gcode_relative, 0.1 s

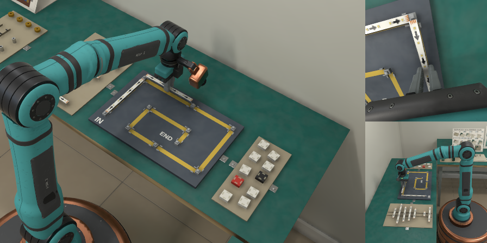R 620 -177 40, 0 0 -100, 97 -24 0, 13. Camera -392 -541 1179, 60 18 -78, 36 -93 7

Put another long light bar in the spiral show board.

G91 G1 X-0.1 Y0.3 Z-4.0 A0.0 B0.0 C0.0 S0.0
